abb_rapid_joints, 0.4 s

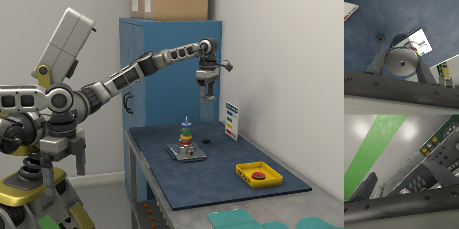R joints -9 122 26 116 -56 88 -145, 339 -319 1036, 0 0 -100, 0 100 0, 110. L joints 129 47 -115 62 -69 106 3, 495 387 1094, 1 0 -100, -17 -99 0, 57. Torso joints 330. Base. Camera 874 -999 1440, -34 90 -28, 93 36 0
T_ROB_R: MoveAbsJ [-9.3,121.5,25.6,116.0,-56.0,88.3,-144.8], vmax, fine, tool0;
T_ROB_R: g_MoveTo 110.0;
T_ROB_L: MoveAbsJ [129.3,47.2,-114.9,62.5,-69.4,106.2,2.6], vmax, fine, tool0;
T_ROB_L: g_MoveTo 57.0;
Set_torso [330.5];
Set_base [0.0,0.0,0.0];

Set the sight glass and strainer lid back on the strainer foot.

T_ROB_R: MoveAbsJ [-9.2,121.4,25.6,116.1,-56.0,88.3,-144.7], vmax, fine, tool0;
T_ROB_L: MoveAbsJ [134.6,49.2,-114.6,70.8,-66.7,109.2,26.5], vmax, fine, tool0;
T_ROB_L: g_MoveTo 46.7;
